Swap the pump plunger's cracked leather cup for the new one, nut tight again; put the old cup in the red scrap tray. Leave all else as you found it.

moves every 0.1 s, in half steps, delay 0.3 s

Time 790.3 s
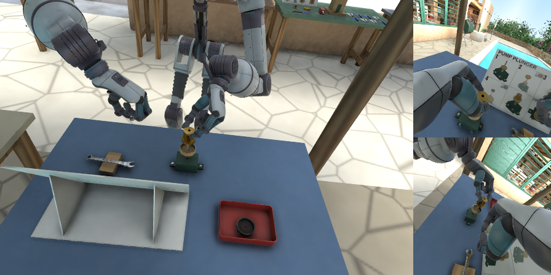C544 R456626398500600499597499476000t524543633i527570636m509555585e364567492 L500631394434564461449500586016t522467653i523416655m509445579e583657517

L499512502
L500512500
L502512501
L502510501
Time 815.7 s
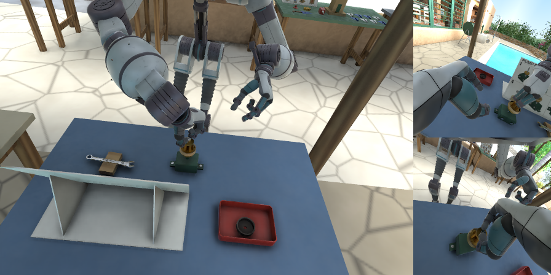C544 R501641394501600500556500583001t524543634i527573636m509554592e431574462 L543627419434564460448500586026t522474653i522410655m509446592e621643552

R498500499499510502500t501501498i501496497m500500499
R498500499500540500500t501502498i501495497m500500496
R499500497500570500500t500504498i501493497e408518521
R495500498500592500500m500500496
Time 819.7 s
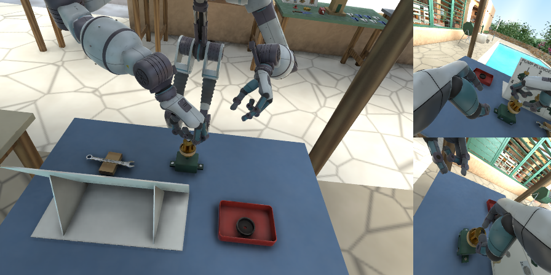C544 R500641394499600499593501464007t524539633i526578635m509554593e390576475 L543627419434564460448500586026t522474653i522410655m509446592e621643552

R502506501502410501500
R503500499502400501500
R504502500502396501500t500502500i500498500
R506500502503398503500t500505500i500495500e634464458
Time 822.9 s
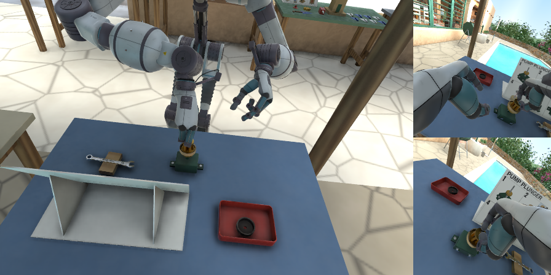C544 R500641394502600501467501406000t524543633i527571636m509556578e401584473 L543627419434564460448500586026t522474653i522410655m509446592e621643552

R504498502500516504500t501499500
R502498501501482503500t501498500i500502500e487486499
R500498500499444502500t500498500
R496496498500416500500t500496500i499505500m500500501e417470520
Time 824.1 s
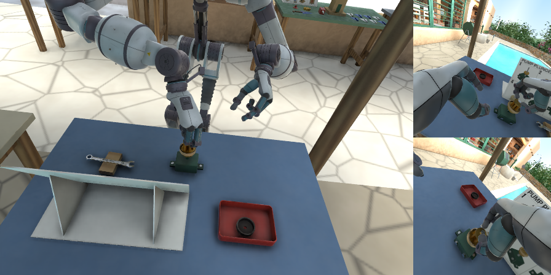C544 R500641395498600500554501416007t524538633i526578636m509554590e388573476 L543627419434564460448500586026t522474653i522410655m509446592e621643552

R499498497502434496500
R501500498502434496500
R503502499501436498500
R503502499502430501500e551552487
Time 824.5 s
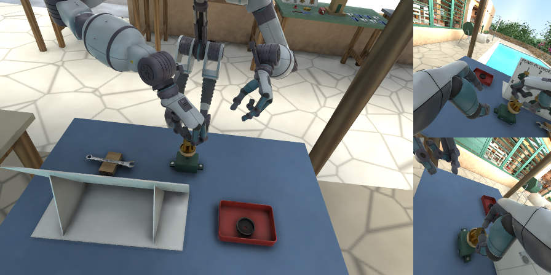C544 R500641394499600500586501450007t524538633i526578635m509554593e388572475 L543627419434564460448500586026t522474653i522410655m509446592e621643552

R501502498502422501500e574566484
R502506501504414500500
R502502501502404501500
R503502499501396503500t500501500i500499500
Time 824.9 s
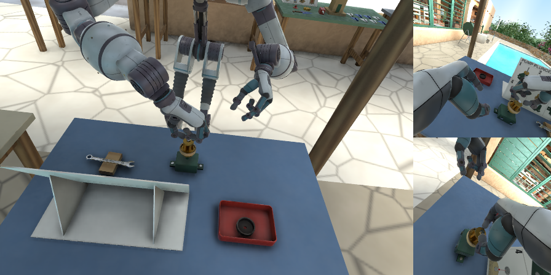C544 R500641394500600499600500498007t524538633i526578635m509555593e398582473 L543627419434564460448500586026t522474653i522410655m509446592e621643552

R504500502501396503500t500505500i501496500
R506498502503404503500e627454459
R505498502503436503500i501495500
R502496501501472503500t500503500i500495500
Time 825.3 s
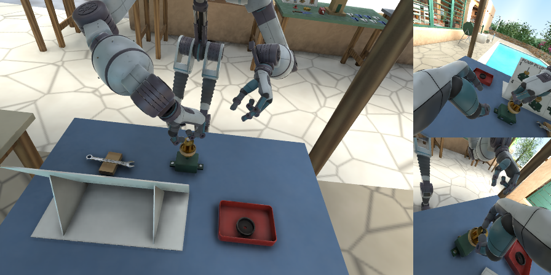C544 R500642394502600499571500570004t524541633i527576635m509555593e420581465 L543627419435564460448500586026t522474653i522410655m509446592e621643552

Rt500503500
Rt500499500i499500500
Rt500500498i500498498m500500499
Rt500502497i501495497m500500496
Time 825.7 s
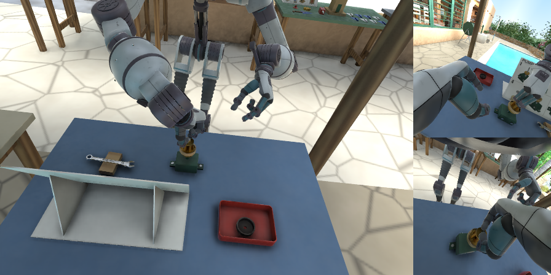C544 R501642394501600500555500583000t524544634i527572636m509555593e431576462 L543627419434564460448500586026t522474653i522410655m509446592e621643552

R503500499t501505497i502493496
R502500496i501494497m500500496
Rt501506498i501493497m500500496
Rm500500496
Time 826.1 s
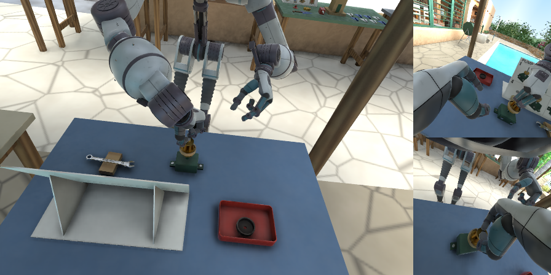C544 R501642395500600500556500583000t524544632i527572635m509555589e431576462 L543627419434564460448500586026t522474653i522410655m509446592e621643552

Rm500500496
Rt500505498m500500496
R501502498500510500500
R502502496500540500500m500500496e453506508
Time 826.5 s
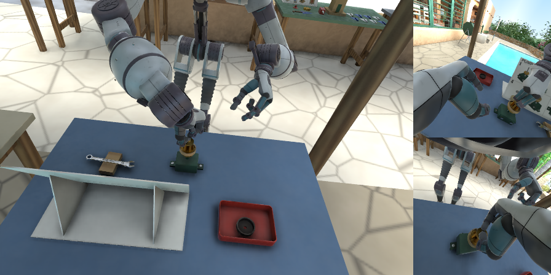C544 R501642394500600500556500583000t525544632i527572636m509555585e432576462 L543627419434564460448500586026t522474653i522410655m509446592e621643552

R502502496500570500500
R497500497500592500500
R497500497499602497500m500501498e375526542
R497500497499600497500
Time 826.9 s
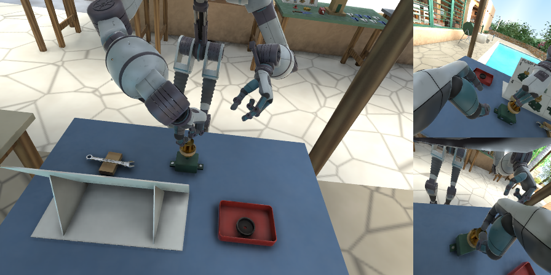C544 R501642394499600500575501566000t525544633i527572635m509555580e423578464 L543627419434564460448500586026t522474653i522410655m509446592e621643552

R496500498500594496500e397504542
R498500499498586495500
R498500499497578497500
R498500499497572497500
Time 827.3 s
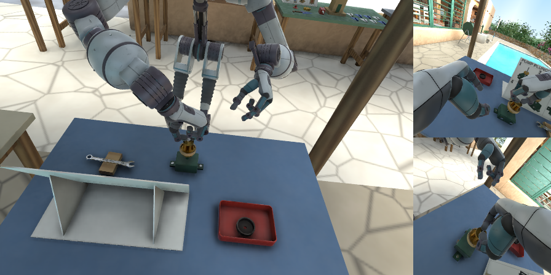C544 R501642394498600501600502495000t525544633i527572635m509556578e401581472 L543627419434564460448500586026t522474653i522410655m509446592e621643552

R498500499499570497500e461494520
R500500500499568497500
R500500500499568497500t500507497i501493497
R500500500498570499500
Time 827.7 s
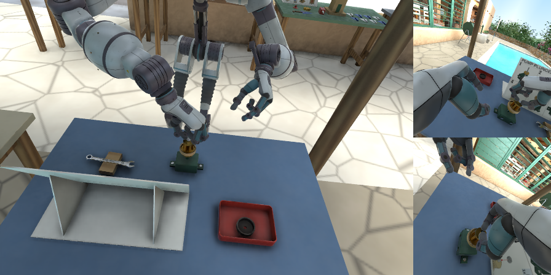C544 R501642394499600501587501451000t525543633i527571635m509556578e390578476 L543627419434564460448500586026t522474653i522410655m509446592e621643552

R500500500498574499500
R500500500498578499500
R502500501500586500500t500506497i501494497e538528488
R502500501499596502500i501495497
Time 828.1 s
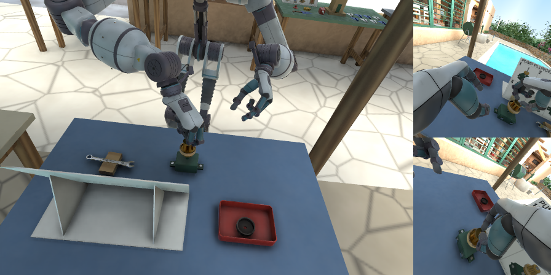C544 R500642394500600501552501414000t524543633i527571636m509556578e389580478 L543627419434564460448500586026t522474653i522410655m509446592e621643552

R502500501499604502500e580530472
R502500501499608502500t500505498i501496498
R502500501500590504500t500502499i500498499e593522473
R504500502500564504500t501500500i500501500
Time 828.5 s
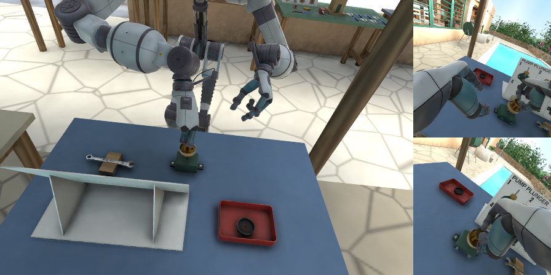C544 R500642394502600500487500401000t524543633i527571636m509556578e399587475 L543627419434564460448500586026t522474653i522410655m509446592e621643552

R502500501500532504500t501499500
R501502503503504503500i500502500
R499498502501468503500t500498500i500502500m500500501e471482502
R499498502501432503500t500495500i499506500m500499506
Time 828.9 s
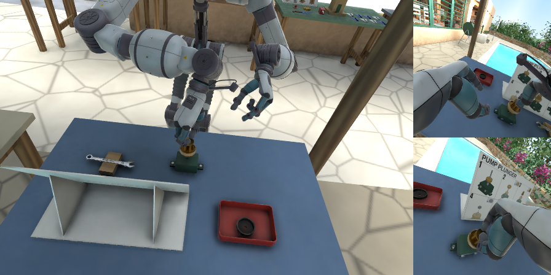C544 R501642394501600499442500418001t524543633i527571636m509556578e412591471 L543627419434564460448500586026t522474653i522410655m509446592e621643552

R496498500502406501500i499506500m500498509e409470524
R496500500503392499500t500498500m500498509
R496498498501394498500m500500507e416468529
R500500500500404496500m500501506e435456520
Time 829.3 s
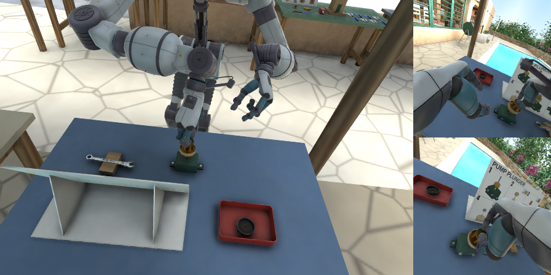C544 R501642394499600500480500402006t524539633i526576635m509554584e402587473 L543627419434564460448500586026t522474653i522410655m509446592e621643552

R501498498500414496500e452450510
R500498500502422496500
R498500499503428497500
R501498498502432496500
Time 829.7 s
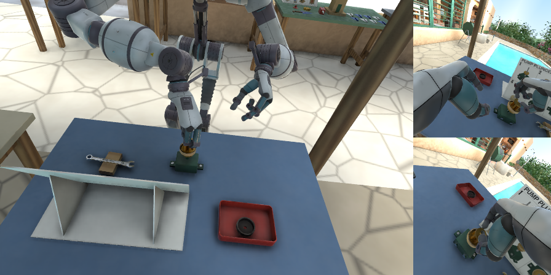C544 R500641394498600499548500412007t524539633i526578636m509554592e389577476 L543627419434564460448500586026t522474653i522410655m509446592e621643552

R501500498502434496500
R500500500502432496500
R503500499503432497500
R503502499503430499500
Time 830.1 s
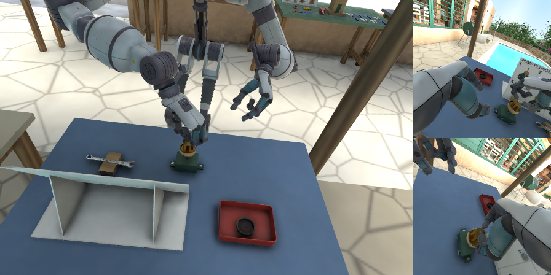C544 R500641394499600499584501445007t524539633i526578636m509555593e388575476 L543627419434564460448500586026t522474653i522410655m509446592e621643552

R503502499503424499500e564542482
R502502501502416501500
R502506501502406501500
R503502499502398501500
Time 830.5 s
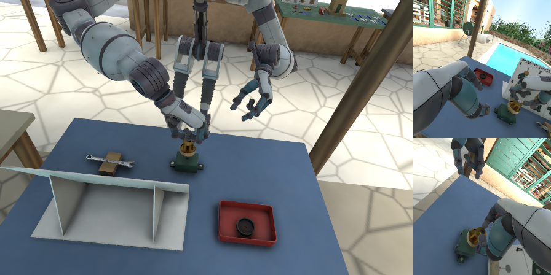C544 R500641394500600499600500501007t524539633i526578636m509555593e397581473 L543627419434564460448500586026t522474653i522410655m509446592e621643552

R506502502504396502500t500503500i500496500e632470453
R507500503503398503500t500505500i500495500
R506496502501422503500i501495500e605458469
R506496502501462503500t500503500i500499500
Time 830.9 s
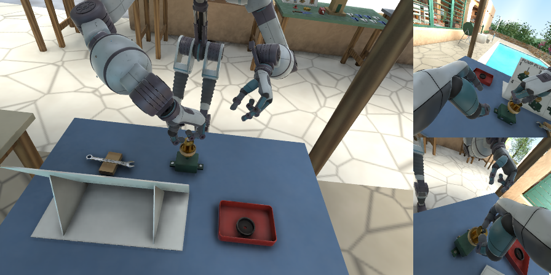C544 R500642394501600499581500559007t524539633i526578636m509555593e418580466 L543627419435564460448500586026t522474653i522410655m509446592e621643552

R499496502501490503500t500503500
hold
Rt500500499i500497499
Rt501501498i501495498m500500497
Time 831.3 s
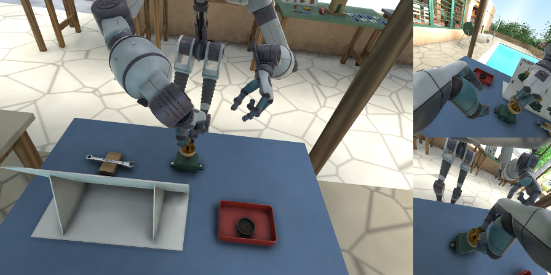C544 R501642394500600499556500583000t524544633i527574636m509555593e431575462 L543627419434564460448500586026t522474653i522410655m509446592e621643552

Rt501502498i501494498m500499496
hold
R500500500t500504499i501495498m500500496
Rt500505498i501494497m500500496
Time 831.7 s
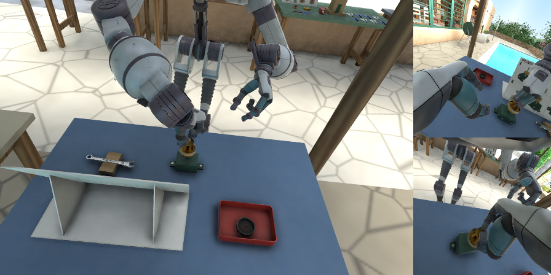C544 R501642394500600500556500583000t525544633i527572635m509555590e432575462 L543627419434564460448500586026t522474653i522410655m509446592e621643552

Rm500500496
Rt500506498i501493497m500500496
R500502500500504500500t500506497m500500496
R500502500500530500500m500500496
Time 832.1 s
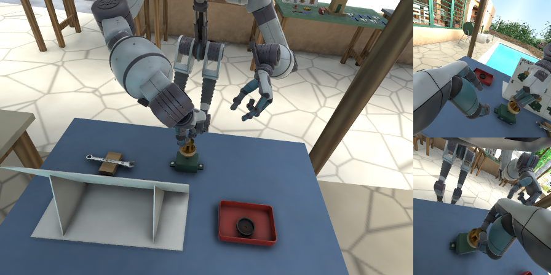C544 R501642394500600500556500583000t524544633i527572636m509554585e432575462 L543627419434564460448500586026t522474653i522410655m509446592e621643552

R498502499500560500500m500500497e423518517
R498502499500586500500
R497502497501602498500t501507497m500501498e374522539
R498500499499602497500
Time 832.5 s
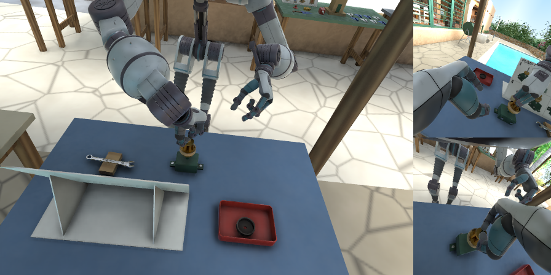C544 R501642394499600500572501570000t524544633i527572636m509554581e424577463 L543627419434564460448500586026t522474653i522410655m509446592e621643552

R498500499497596497500e391494540
R498500499498586495500e409478533
R498500499498576495500
R500498500499570497500
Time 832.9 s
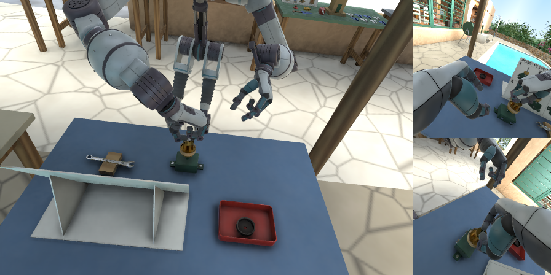C544 R501642394498600500600502499000t524544633i527572636m509555579e401579471 L543627419434564460448500586026t522474653i522410655m509446592e621643552

R500500500499568497500t500506497i501494497m500501500e460486517
R500500500499568497500e470506518
R500500500498566499500
R500500500498566499500i501495497
